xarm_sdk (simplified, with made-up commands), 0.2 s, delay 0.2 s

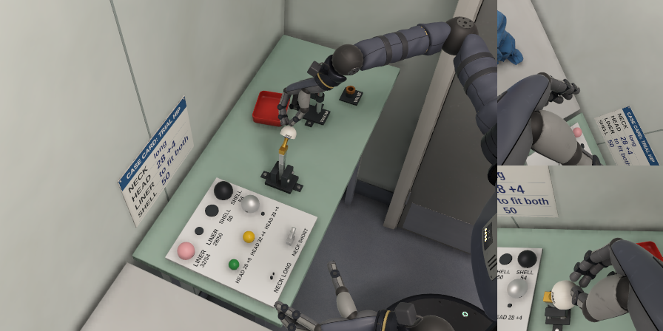R 555 -352 1022, 17 53 -83, 80 -57 -20, 5, tips 15 44 120, 24 63 125, 6 63 126, -10 40 66, -21 39 59. L 494 166 1171, 62 -77 -14, -73 -63 26, 96, tips 15 12 123, 21 -106 124, 4 -106 125, -13 -107 122, -28 -104 102. Camera 522 559 2058, 10 -59 -80, -99 -12 -3
right.set_servo_cartesian([555.1, -352.4, 1021.8, -166.5, -31.6, 47.5])
right.set_gripper_position(41)
right.move_thumb(15.5, 43.6, 119.8)
right.move_index(23.8, 63.1, 125.5)
right.move_middle(6.1, 63.3, 125.7)
right.move_ring(-9.7, 40.2, 65.8)
right.move_little(-21.2, 39.1, 59.3)
left.set_servo_cartesian([493.9, 166.4, 1170.8, 118.2, -73.1, 11.4])
left.set_gripper_position(850)
left.move_thumb(15.0, 12.0, 123.1)
left.move_index(21.1, -105.6, 124.2)
left.move_middle(3.9, -106.2, 125.3)
left.move_ring(-12.6, -106.9, 121.5)
left.move_little(-28.2, -104.4, 102.2)

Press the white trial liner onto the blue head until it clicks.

right.set_servo_cartesian([558.6, -336.2, 999.4, -165.5, -30.3, 47.5])
right.set_gripper_position(364)
right.move_thumb(14.0, 6.6, 126.4)
right.move_index(24.0, 63.3, 125.9)
right.move_middle(6.0, 63.0, 125.9)
right.move_ring(-9.7, 40.1, 65.6)
right.move_little(-21.0, 39.1, 59.4)
left.set_servo_cartesian([498.2, 169.4, 1168.3, 118.0, -72.8, 11.6])
